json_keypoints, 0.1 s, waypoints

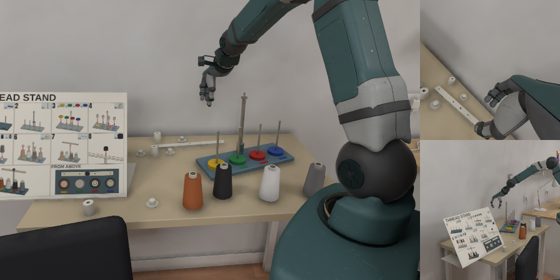R 612 -262 989, 8 9 -99, 80 -59 1, 41, tips 15 19 124, 24 75 125, 6 75 125. Base. Camera 22 497 1309, 54 -72 -44, -79 -61 3
{"arm": {"points": [602.0, -272.6, 1108.4, 587.2, -243.5, 988.9, 636.5, -279.9, 989.7], "thumb": [15.2, 18.6, 124.2], "index": [23.9, 74.8, 125.3], "middle": [6.4, 75.0, 125.2]}, "base": [0.0, 0.0, 0.000]}

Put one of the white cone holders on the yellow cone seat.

{"arm": {"points": [662.9, -212.0, 1071.0, 640.8, -192.7, 950.8, 695.3, -218.6, 951.7], "thumb": [15.2, 18.7, 124.2], "index": [23.8, 74.9, 125.3], "middle": [7.2, 75.0, 125.2]}, "base": [0.5, 0.0, 0.000]}
